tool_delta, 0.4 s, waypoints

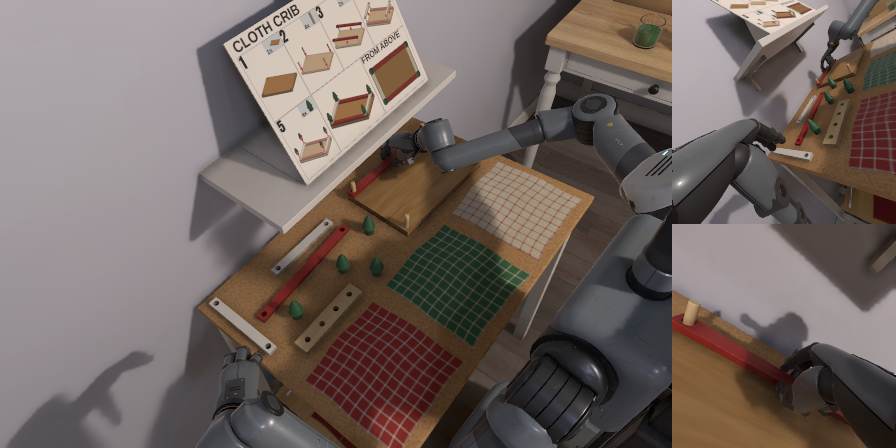R 86 1028 1053, -8 99 9, -61 -12 79, 23, tips 25 55 117, 28 95 124, 6 95 124, -13 38 60. L -234 911 360, -4 97 26, 16 26 -95, 96, tips 17 13 122, 29 -106 123, 6 -107 125, -18 -107 121. Base. Camera 1058, -7 77 63, 100 9 0

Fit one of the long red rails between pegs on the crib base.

R503502499500500500509t487486505i500500500m500498500r500500501 L499500501500500500500 B500500501
